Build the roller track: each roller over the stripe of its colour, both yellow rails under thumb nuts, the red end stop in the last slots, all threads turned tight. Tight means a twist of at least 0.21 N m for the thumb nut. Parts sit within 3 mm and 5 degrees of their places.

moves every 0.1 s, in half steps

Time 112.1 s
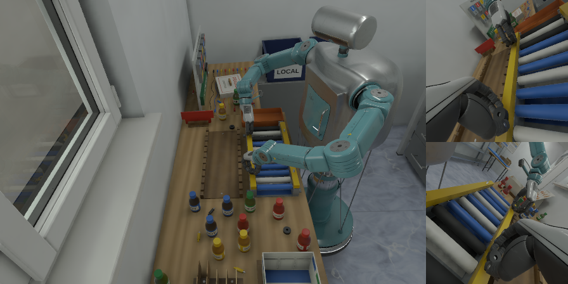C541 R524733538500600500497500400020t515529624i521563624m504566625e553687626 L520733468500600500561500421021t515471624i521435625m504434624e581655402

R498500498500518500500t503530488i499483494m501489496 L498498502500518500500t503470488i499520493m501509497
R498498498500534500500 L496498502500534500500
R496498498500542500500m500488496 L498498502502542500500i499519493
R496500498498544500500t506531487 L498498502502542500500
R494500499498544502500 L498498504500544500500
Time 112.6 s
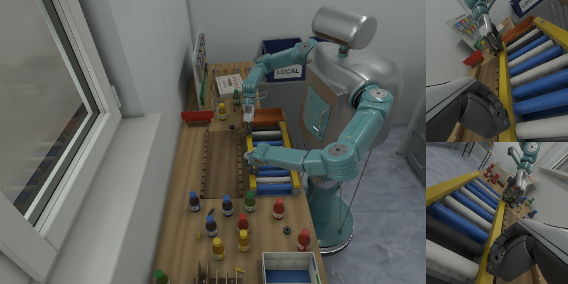C541 R524733537501600500474500404020t511529624i521561624m504567625e555688628 L520733468501600500541500409020t518470624i521435624m504436624e579660404

R494500499500542502500t510531487 L498498504500542502500
R494498499500528500500 L500498504502526500500t497470488m500506498
hold
Rt512532487i498486495 L500498504500504500500t494471488
hold
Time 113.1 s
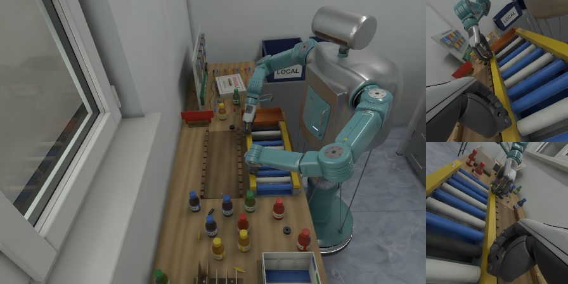C541 R524733537501600500452500412019t510529624i522561624m504567625e557690627 L520733468500600500519500402018t521470624i520436624m504437624e578662405

Rt513532487m501487495
R494500501500504502500 Lt492471488m501506498
R494500501500510502500t514532486 L498498504500514500500
R494500501500518500500 L498498504500526500500
R492500501500524500500 L498498504500532500500
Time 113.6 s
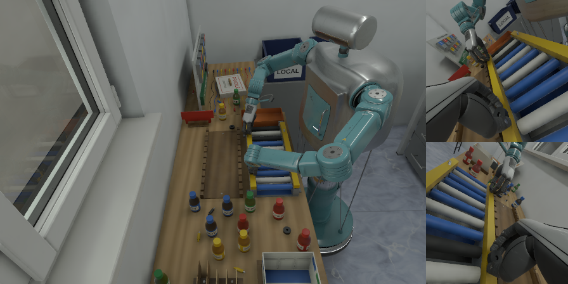C541 R524733537500600500448500415020t510529624i522561624m504567625e557691627 L521733467500600500511500401019t520470624i520436624m504437624e577663407

R494500501500524502500t515532487i498485494 L498498504500530500500t491471487e482502518
R494500501500516502500 L498498504500520500500
hold
hold
R494498501t512525492i499488496m500490497 Lt497479493i500514496m501505498
Rt505509498i500496499m500497499 L498496504t497492498i500505499m500502499
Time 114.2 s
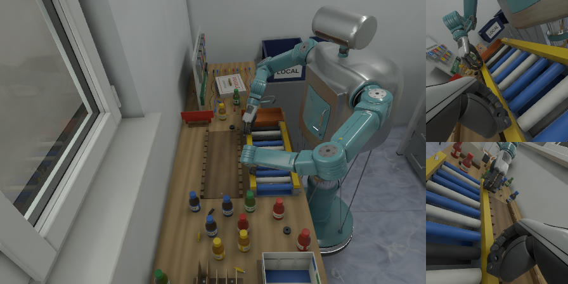C541 R524732537500600500440500420020t511529624i521561624m504567625e557692626 L521733467500600500497500400019t521470624i520436624m504437624e574664409

Rt500499500i500501500m500501500 Lt500501500i500499500m500499500
R494498503t500499500i499502500 Lt499501500i500499500m500498500
Rt501499500i499502500m500502500 Lt499501500i500498500m500498500
Rt501499500i499502500m500502500 Lt499501499i500497500m500497500
Rt502494500i500505500m500505500 Lt498504499i500495500m500496500
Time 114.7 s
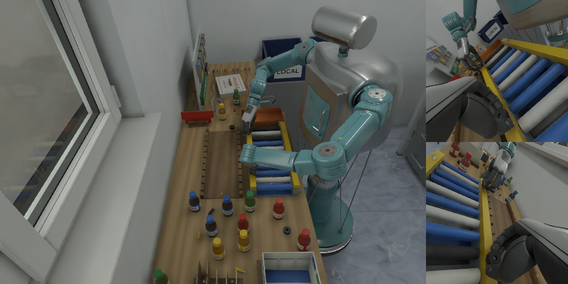C541 R523732537500600500439500421026t510526624i521565625m504569625e557692626 L521732468500600500496500400025t522474624i520433625m504434624e574664409

R500498500t503495500i500507500m500503500 L498498500t495505500m500496501
R502490500500498500500t504497500m500501500 L502486498t493504500i501498500m500497501
R502480500500496500500t503500500i500502501 L503472494500496500500m500498501
R493464507500494502500 L504454481500488500500t498500500
R480452516500494504500t501501500 L502448468500478498500m500499500
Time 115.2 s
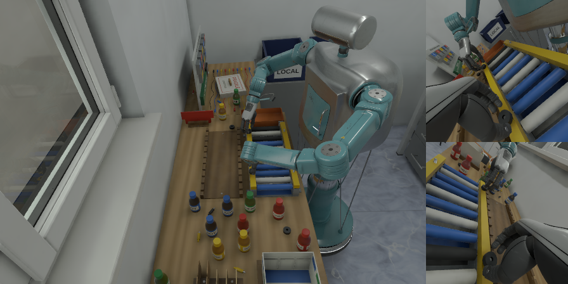C541 R523729537499600500440499420035t514521624i521572625m504571625e556690627 L521728467500600500499500400034t515478624i521430625m504430625e576661407

R459456529503490510500 L502462449500470498500i500499500e542470463
R442468541506484513500 L503482433500464500500e550480460
R435482546506482513500 L504494425500462500500e552488462
R433494548506482513500 L504498425500464500500
R431498550504482516500 L504500425500464500500
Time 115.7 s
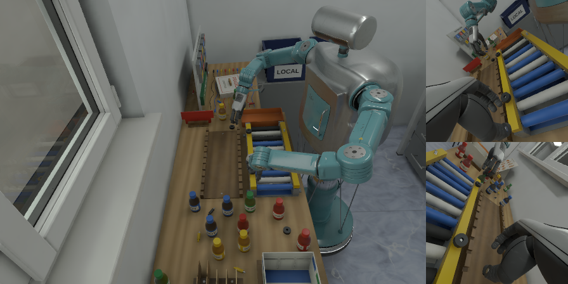C541 R510721547489599503451497413034t515522624i521571626m504571625e556682632 L521721451500600500529500404034t515478624i521429625m504429625e589656397

R431500550504484516500 L504498425500464500500
R431500548506484515500 L504498425500464500500
R431500548506482515500 L502498425500462500500
R431502548506482515500 L504500425500462500500e542490483
R433502550506482515500 L504498425498464500500
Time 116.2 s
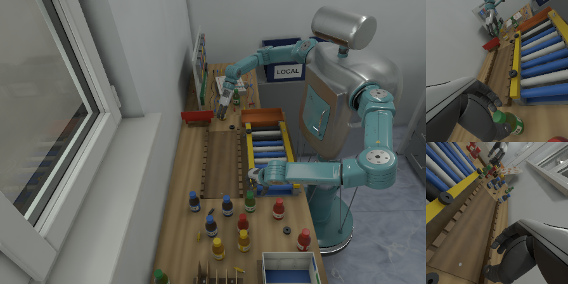C541 R489720561474596504468495406034t515522624i521571626m504571625e556678634 L522721429500600501562501422034t515478624i521429625m504429625e602655391

R433500548506482515500 L504498425498464500500
R431500548506482515500 L503498423500462500500
R431502548506482515500 L501500423500462500500
R431504550506482517500 L502500425500464500500
R431508550506484517500 L504498425500464500500
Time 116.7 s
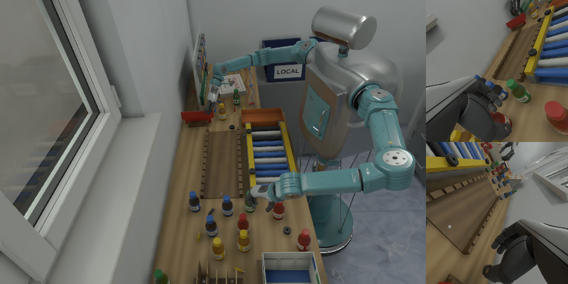C541 R470721575460592503484496401034t515522624i521571626m504571625e552679631 L523720409500600501585500447034t515478624i521429625m504429625e611654388

R433510548508484515500 L504498425498464500500
R438516543508484513500 L504498425498462500500
R448522538505486511500 L502498427500464500500e516492498
R465522526503492508500 L501498439500470500500
R483520512 L501498458500480500500
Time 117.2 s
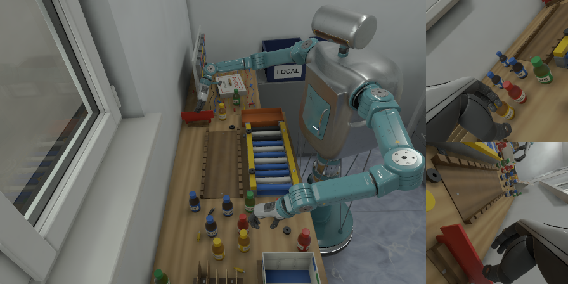C541 R455724585451587501497499400034t515522624i521571626m504571625e546680622 L523719391500600501597500475034t515478624i521429625m504429625e615653387

R494514505 L502502480500490500500
R498504502 L501500492498496500500
hold
hold
R499502508500502500500t500502500i500496500m500497500
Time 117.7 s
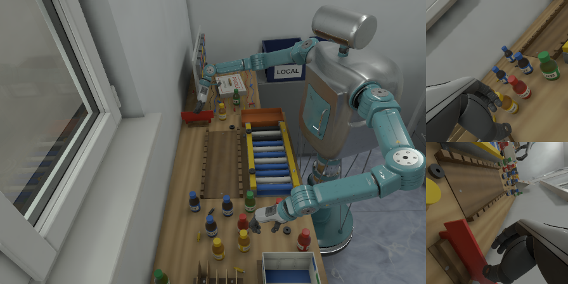C541 R454727586450587501497500400034t515522624i521571626m504571625e545680621 L524719387500600500598500482034t515478624i521429625m504429625e616654387

R498506514t500504500i500495500m500495500
R497516510500502500500
R500524502t500500501m500499499
R500532500t500506499i500495499m500498499
R500534500t500501500i500500499m500499500
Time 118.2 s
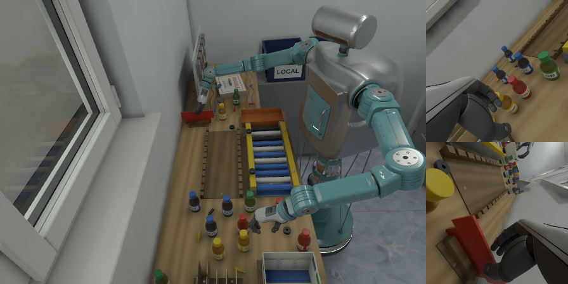C541 R454731588450587502496500400025t515526624i521565625m504567625e545682620 L524719387500600500598500482034t515478624i521429625m504429625e616653387

R500526500t500501500i500501500
R500514500
R500506500
hold
hold
Rt500503500i500497500m500497500
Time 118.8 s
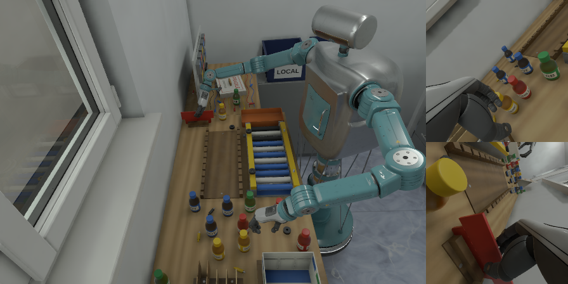C541 R454735588450587502496500400024t515527624i521566625m504566625e545684619 L524719387500600500598500482034t515478624i521429625m504429625e616653387

Rt500505500i500495500m500495500
Rt500505500i500495500m500495500
Rt500505500i500495500m500495500
Rt500504500i500495500m500495500
Rt500504500i500494500m500495500
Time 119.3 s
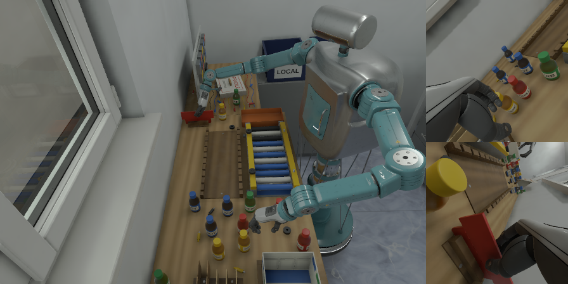C541 R454735588450587502496500400010t515534624i521559626m504559625e545684619 L524719387500600500598500482034t515478624i521429625m504429625e616653387

Rt500504500i500494500m500495500
Rt500505500i500494500m500495500
Rt500503500i500495500m500495500
Rt500504498i499497498m501499499
R500502500t501508497i499495497m501499498
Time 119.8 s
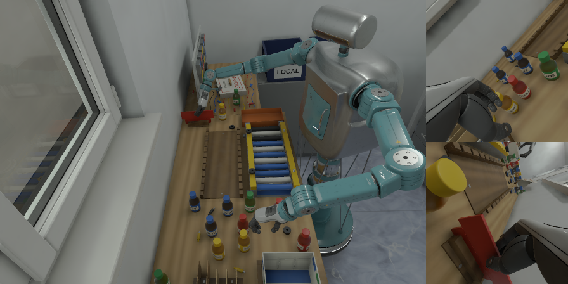C541 R454735587450587502496500400003t515535625i521553626m504554626e545684619 L524719387500600500598500482034t515478624i521429625m504429625e616653387

Rt501512496i499494497m500498498
R500498500
R500482500
R500460502i500492497m501496498
R500428502
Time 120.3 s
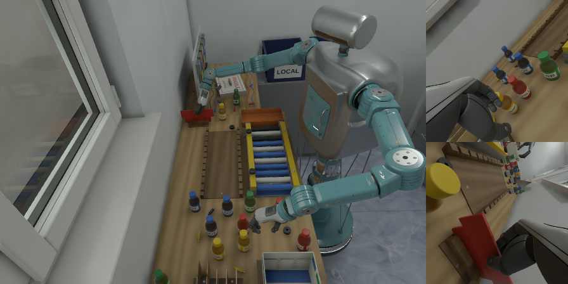C541 R454732588450587502496500400002t515537624i521554626m504554625e545682620 L524719387500600500598500482034t515478624i521429625m504429625e616654387

R500402500500502500500e499460528
R500388500e497452527
R500386500500502500500 L500500500
R500386500500504500500
R500388498
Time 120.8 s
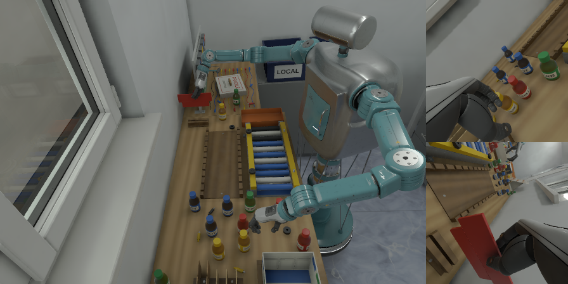C541 R454703588450587503493500400002t515537624i522553626m505554625e544671625 L524719387500600500598500482034t515478624i521429625m504429625e616654387

R500386498500504500500
R502388498
R515396490500504500500
R532410478e506462513
R560440463500504500500e524482532
